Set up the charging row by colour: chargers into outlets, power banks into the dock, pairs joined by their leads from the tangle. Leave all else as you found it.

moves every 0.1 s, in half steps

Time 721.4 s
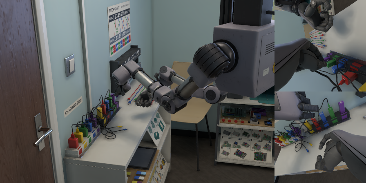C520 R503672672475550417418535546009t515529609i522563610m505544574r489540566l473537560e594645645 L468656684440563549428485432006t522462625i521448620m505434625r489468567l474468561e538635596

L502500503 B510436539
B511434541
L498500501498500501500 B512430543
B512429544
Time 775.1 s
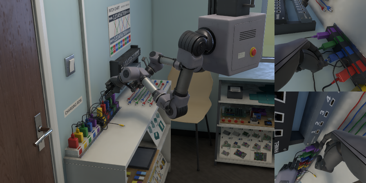C520 R487662741446508416453580538009t516529608i522563609m505544574r489540566l473538559e584626715 L451663695423562487504484401000t525463624i521449619m505448624r489468567l474468561e543658630

L498504504489482505500
L499504506487480506500
L499504506489482505500
L497502502492488503500
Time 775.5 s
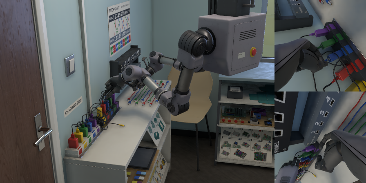C520 R487662741446508416453580538009t516529608i522563609m505544574r489540566l473538559e584626715 L451663695423558472518477404000t525463624i521449619m505449623r489468567l474468561e546657637

L498502501
hold
hold
L498502501499496498500
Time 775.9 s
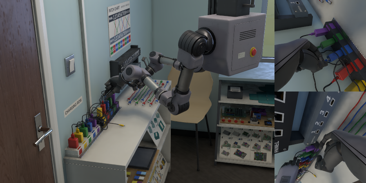C520 R487662741446508416453580538009t516529608i522563609m505544574r489540566l473538559e584626715 L451664695424557470519476405000t525463624i521449619m505449623r489468567l474468561e546656638

L497504499499492498500
L498504501
L498506501
L499508498503498501500
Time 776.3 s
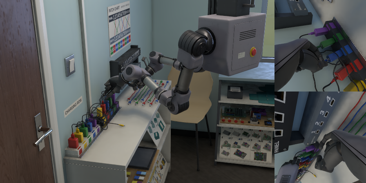C520 R487662741446508416453580538009t516529608i522563609m505544574r489540566l473538559e584626715 L450664695425558468522476405000t525463624i521449619m505449623r489468567l474468561e546656639

L499510498504498500500
L501512497504500500500
L501512497504500500500
hold
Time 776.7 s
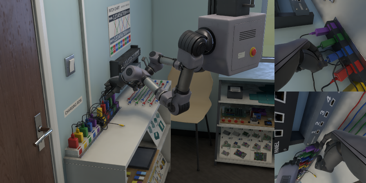C520 R487662741446508416453580538009t516529608i522563609m505544574r489540566l473538559e584626715 L450664695425558470522480405000t525463624i521449619m505449623r489468567l474468561e547657638

hold
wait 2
L500508500
L500504500500500500500
L500500500
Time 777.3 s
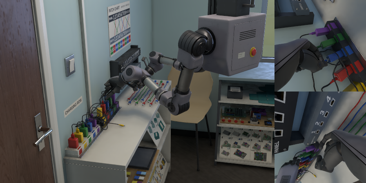C520 R487662741446508416453580538009t516529608i522563609m505544574r489540566l473538559e584626715 L450664695425559470522480405000t524463624i521449619m505448624r489468567l474468561e547657638

L500496500500502500500
L499496498499512498500
L501498497497524495500
L502502496497530495500
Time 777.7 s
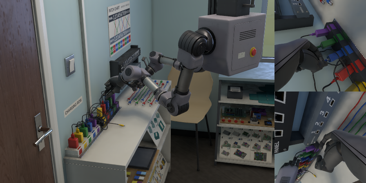C520 R487662741446508416453580538009t516529608i522563609m505544574r489540566l473538559e584626715 L450664695424559474517479404000t525462624i521449619m505448624r489468567l474468561e545657636

L501504497497532495500
L502504499496532493500
L503504498496532493500
L503506498496530493500
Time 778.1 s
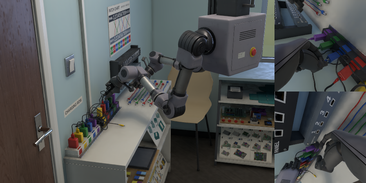C520 R487662741446508416453580538009t516529608i522563609m505544574r489540566l473538559e584626715 L451664695422562492490476403000t525462624i521449619m505448624r489468567l474468561e539658629

L502508496496528493500
L502506499497518495500
hold
hold
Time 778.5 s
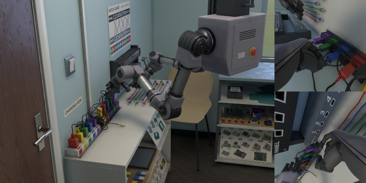C520 R487662741446508416453580538009t516529608i522563609m505544574r489540566l473538559e584626715 L451664695423564501477474406000t525462624i521449619m505448624r489468567l474468561e535657624

L502506499500500500500
hold
hold
L500500500
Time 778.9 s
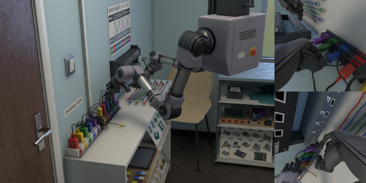C520 R487662741446508416453580538009t516529608i522563609m505544574r489540566l473538559e584626715 L451664695423563502477474406000t525462624i521449619m505448624r489468567l474468561e535657624

L500496500
hold
L502498499
hold
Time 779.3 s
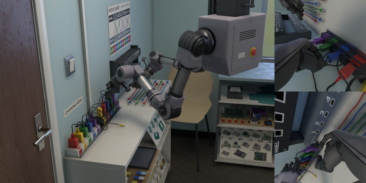C520 R487662741446508416453580538009t516529608i522563609m505544574r489540566l473538559e584626715 L451664695423564501477474406000t525462624i521449619m505448624r489468567l474468561e534657624

L501502502
L501504502
L500504500
L502506499
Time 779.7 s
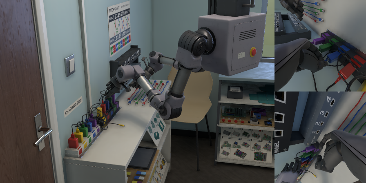C520 R487662741446508416453580538009t516529608i522563609m505544574r489540566l473538559e584626715 L451664695423564501477474406000t525462624i521449619m505448624r489468567l474468561e535657624

L502508499
L502508499
L502510499
hold
